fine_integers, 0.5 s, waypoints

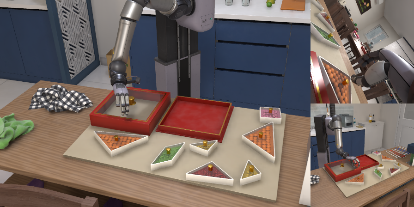R 341 -630 135, 38 -31 -87, 82 -33 47, 33, tips 13 18 104, 20 64 105, 5 64 105, -9 34 55. Base. Camera 1370 -1180 852, -71 48 -51, 59 81 -6
34092,-63037,13462,22201,14493,2080,3332,1315,1811,10389,1971,6398,10532,513,6407,10469,-859,3394,5457,0,0,0

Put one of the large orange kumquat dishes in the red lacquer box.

36074,-68770,8700,26203,10401,1851,4193,1284,1453,10444,1973,6494,10548,516,6487,10504,-859,3405,5568,21,11,-1
